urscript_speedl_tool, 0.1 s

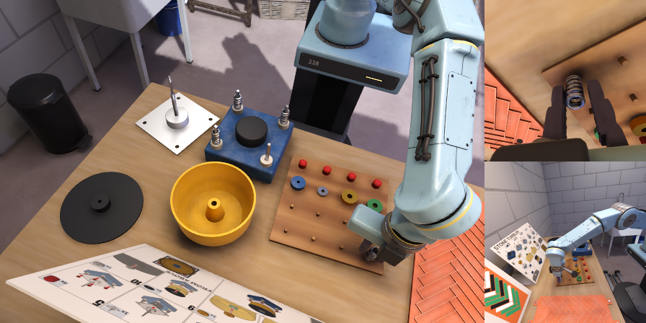R 268 569 199, -3 100 -4, -83 0 56, 23. Base. Camera 605, 2 82 58, 100 -3 0

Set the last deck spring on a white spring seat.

speedl(in_tool([-0.004, 0.001, 0.005, 0.00, 0.00, 0.00]), a=5)
rq_move(174)
set_base([0.000, 0.000, 0.00])
